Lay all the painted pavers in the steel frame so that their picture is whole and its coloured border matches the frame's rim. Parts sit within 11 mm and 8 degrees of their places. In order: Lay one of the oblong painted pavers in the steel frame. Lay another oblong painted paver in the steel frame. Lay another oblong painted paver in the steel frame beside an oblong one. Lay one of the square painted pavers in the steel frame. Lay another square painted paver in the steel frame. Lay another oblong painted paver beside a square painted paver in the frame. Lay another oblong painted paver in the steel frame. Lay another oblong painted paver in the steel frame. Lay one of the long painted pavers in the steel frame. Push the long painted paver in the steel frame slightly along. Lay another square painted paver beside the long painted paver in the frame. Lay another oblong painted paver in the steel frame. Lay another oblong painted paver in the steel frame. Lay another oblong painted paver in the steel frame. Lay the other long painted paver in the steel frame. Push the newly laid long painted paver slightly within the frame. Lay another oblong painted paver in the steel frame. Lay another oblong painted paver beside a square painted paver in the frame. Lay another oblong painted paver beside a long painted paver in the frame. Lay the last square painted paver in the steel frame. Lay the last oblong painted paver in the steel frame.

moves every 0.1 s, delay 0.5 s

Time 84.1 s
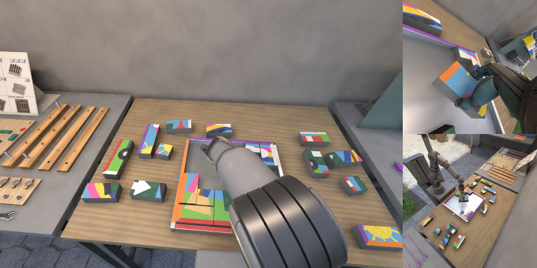C546 R528645348501600499576499565053t513507605i517572605m504572605e518552266

R476498514501480501500
R488501508500489501500
R495504504500495500500
hold
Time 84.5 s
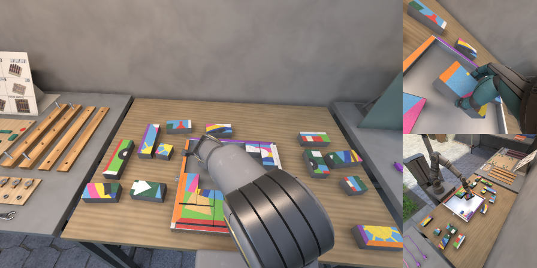C546 R510645357501600500537500593053t513507605i517572605m504572605e517553269

hold
hold
R502498500500500501500
hold
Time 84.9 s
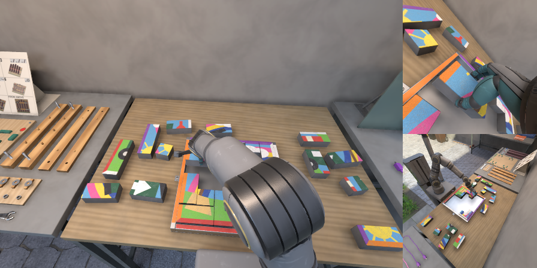C546 R500645363501600500510500599053t513507605i517572605m504572605e518554273

hold
hold
hold
hold
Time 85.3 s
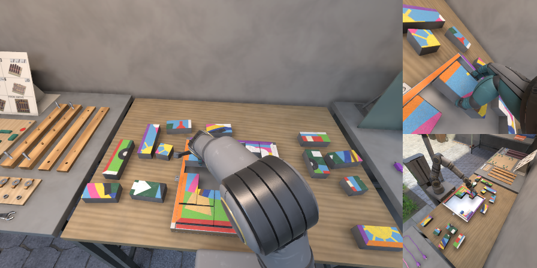C546 R499646363501600500509500600053t513507605i517572605m504572605e517555274

hold
R502497500
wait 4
R501500499
R502503499
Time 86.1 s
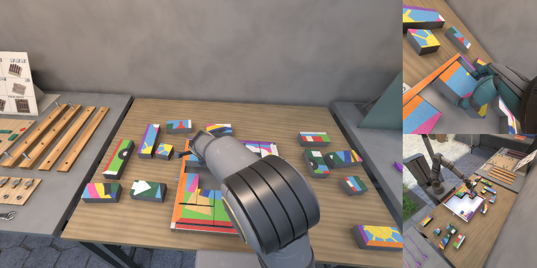C546 R500646363500600500509500600053t513507605i517572605m504572605e517555274

R502508499
R502511500
R500515500
R499517500
R498519500
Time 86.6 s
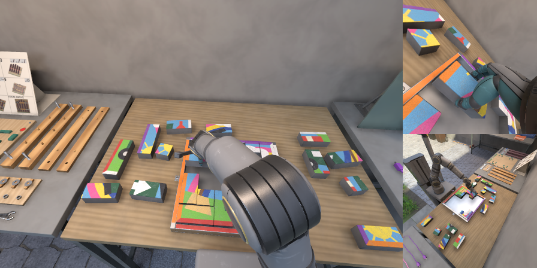C546 R500647363500600500509500600053t513507605i517572605m504572605e518555274

R498518500
R499514500
R500510500t501525496i500483498m500491499
Rt500509500i500494500m500497500
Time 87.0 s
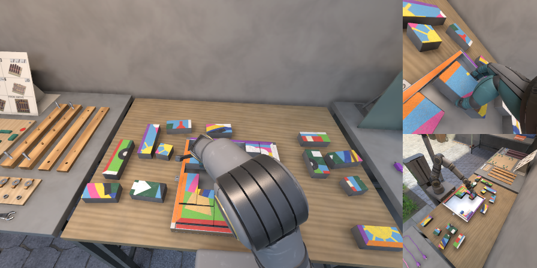C546 R500651363500600500509500600053t513507605i517572605m504572605e515556276

Rt500499500i500501500m500501500
R501498500498500501500t500499500m500501500
R501497500496500501500t500499500i500502500m500502500
R501494501491500501500t500498500i500502500m500502500
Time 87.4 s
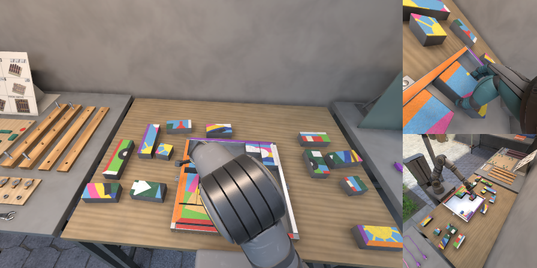C546 R499658363500600500509500600053t513507605i517572605m504572605e511559278

R501491501487500501500t500494500i500505500m500505500
R501489500485500501500t500494500i500506500m500506500
R501490497486500501500t500496500
R500493490490500501500t500499500i500501500m500501500
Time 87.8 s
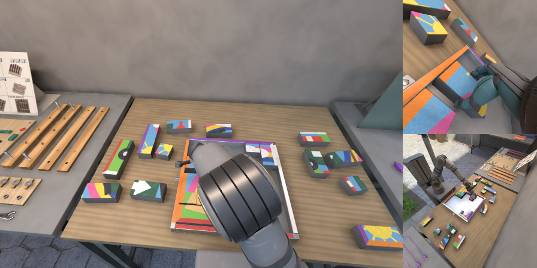C546 R499658363500600500509500600057t513505605i518574605m503574606e510559279

R499496483t500501500i500499500m500499500
R499498480i500498500
R499499480m500496500
R500499487t500501500i500496501
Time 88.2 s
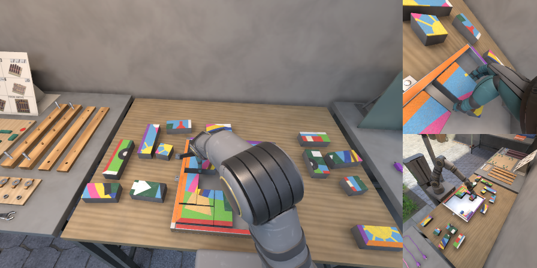C546 R499656363499599486509514599068t513499605i518579605m503579606e518558283

R500500492i500496500m500496499
R500498498
R501497500i500495500m500496499
Rm500496500
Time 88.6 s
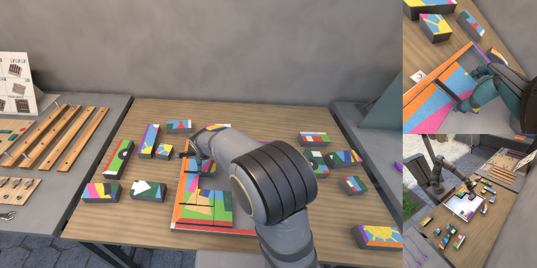C546 R499654358498598479509521597070t513499605i518581605m503581606e521557282

hold
R501499500
hold
Ri500496501
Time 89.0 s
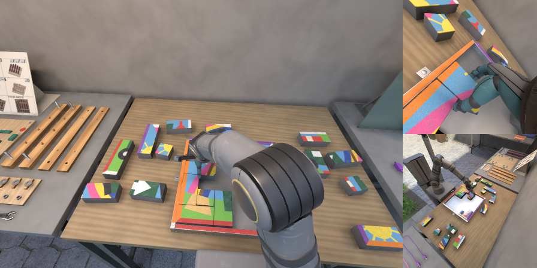C546 R498654355498598479509521597067t513500605i518580605m503580605e521555280

hold
R501497500t500498500i500499501m500499501
R501492500m500500501
R505486498500503500500
R512482495500507500500i500499500
R523483490501514500500i500501500m500501500
R535488486502522500500i500502500
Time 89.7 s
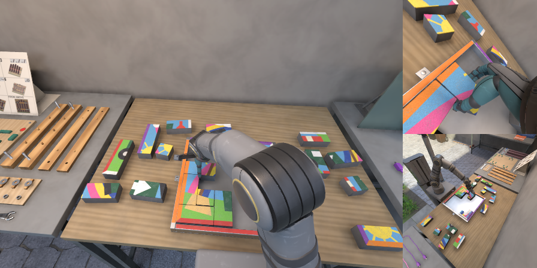C546 R498654355498598479509521597066t513500605i518579605m503578605e521555280

R545494481502529500500m500502500
R552498478502533499500
R557499475502536499500
R560499474502539498500
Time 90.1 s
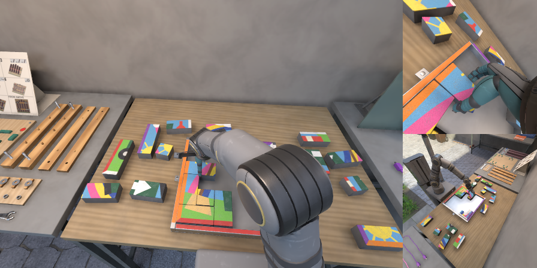C546 R499651355498598479510521597068t513498605i518578606m503579606e523554278

R564500472502542498500
R566500472501544497500
R568500471501544497500
R568500470501545497500
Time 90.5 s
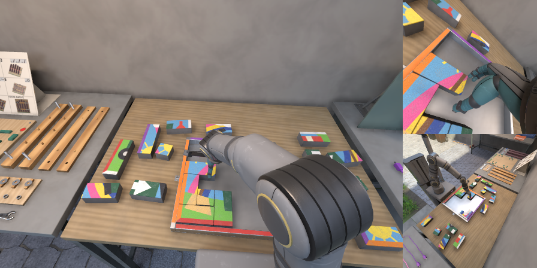C546 R512647349492598483538519590070t513498605i518580606m503580606e528551271

R568500470501545497500
R568500470501545496500
R568500470500545496500
R568499470499545496500
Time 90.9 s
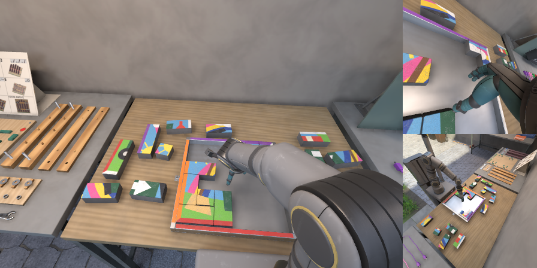C546 R529647342488599489571516569070t513498605i518580606m503580606e535549266

R568499470499545497500
R568499471499545497500
R568500471498545497500
R568500471498545497500
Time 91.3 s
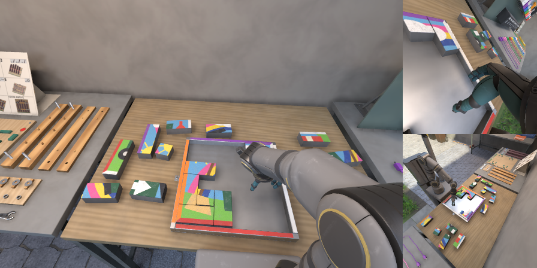C546 R554647331487599498597513520070t513498605i518580606m503580606e540548263

R567500471498545497500
R567500471498544497500
R567500471497544497500
R568500472497544498500
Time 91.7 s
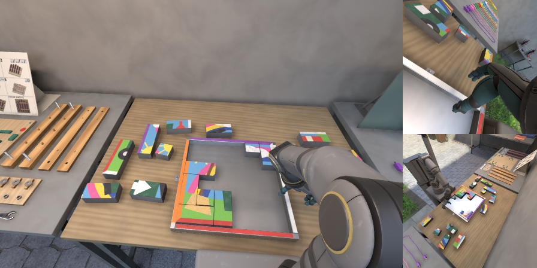C546 R576647320491600503595510469070t513498605i518580606m503580606e540548265

R567500472497544498500
R565500473497543499500
R557502475497538499500
R546505480498530499500
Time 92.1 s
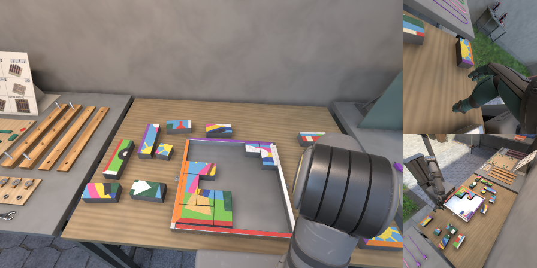C546 R596647312495600505571507430070t513498605i518580606m503580606e538552279

R531509487499520499500
R517512493
R507511498500504500500
hold
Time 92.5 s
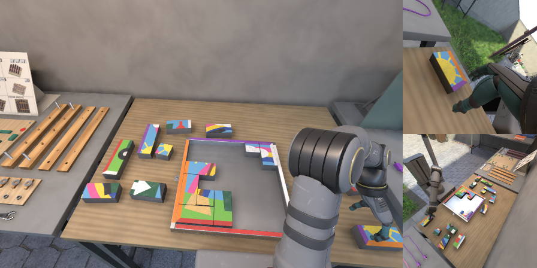C546 R621647301500600502522502402070t513498605i518580606m503580606e549563297

R500503500
hold
hold
hold
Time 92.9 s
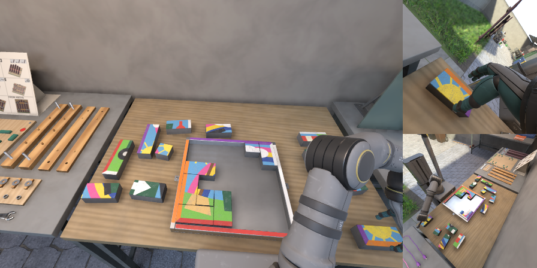C546 R632649295500600500495500400070t513498605i518580606m503580606e561573302

hold
hold
hold
hold
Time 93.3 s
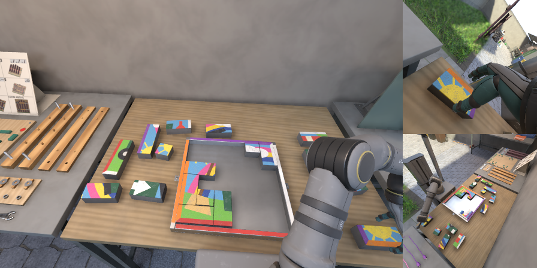C546 R633651295500600500493500400070t513498605i518580606m503580606e563574303

hold
R499499501
hold
hold
R500500500
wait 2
R500504500
R501509500
R501517500
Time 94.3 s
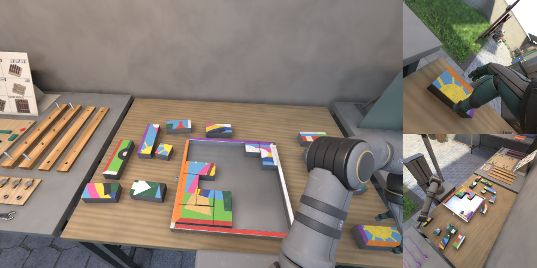C546 R633651295500600500493500400070t513498605i518580606m503580606e562574303

R501521500t500502500m500498500
R500521500t500504500i500497500m500496500
R500517500t500504500
R500510500t500504500m500496500
R500505500t500504500i500497500m500496500
Rt500504500m500495500
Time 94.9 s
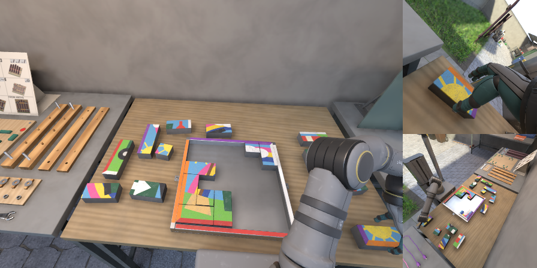C546 R633654295500600500493500400070t513498605i518580606m503580606e563575303

Rt500504500m500495500
Rt500499500i500498500m500495500
Ri500498500m500500499
Ri500497500
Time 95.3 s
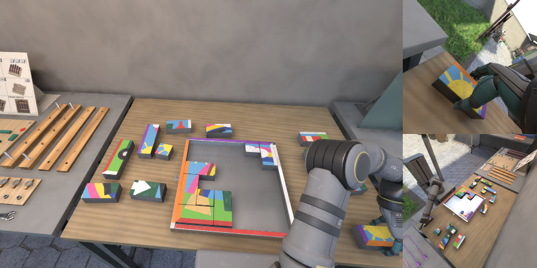C546 R633660295500600500493500400062t513502605i518577606m503577606e564578305

hold
Ri500498500
Ri500502500
Rt500512500i500494500m500496500
Rt501525498i500486499m500492499
Rt502532494i499480497m500489498
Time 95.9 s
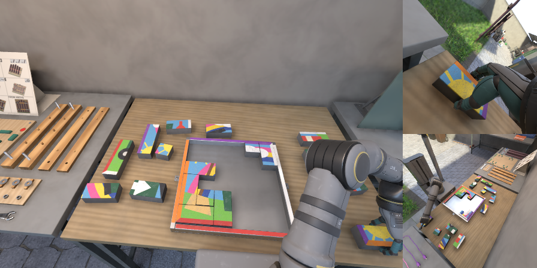C546 R633660295500600500493500400058t513503605i518574606m503573606e564578305

R500498500m500489498
R499493501t502532494i499479497m500487498
R498486502499497500500
R495475506500490500500
R492466511500482500500i500480497
R487459517500471500500
R483460521500463500500
R480469524500458500500
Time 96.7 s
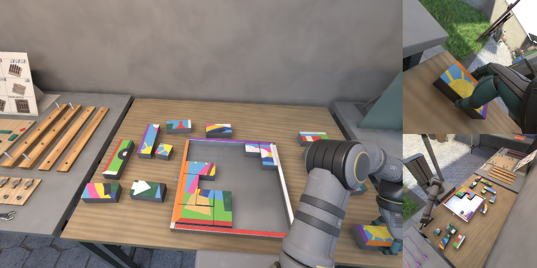C546 R633660295500600500493500400053t513506605i517571606m503571605e564578305

R479481525500456500500
R479490526500455500500
R480495526500455500500
R479498526500455500500
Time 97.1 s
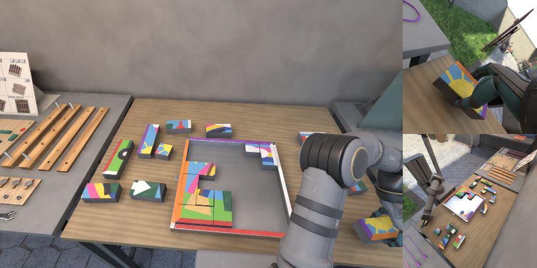C546 R630650299500600500515500401053t513506605i517571606m503571605e558571302

R480499526500455500500
R479499527500455500500
R480498526500455500500
R479498526500455500500
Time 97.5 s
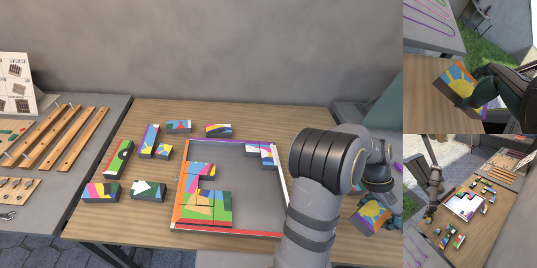C546 R625644306500600500556500417053t513506605i517571606m503571605e546561294

R480498526500456500500
R480498526500456500500
R481498525500458500500
R482498522500461500500
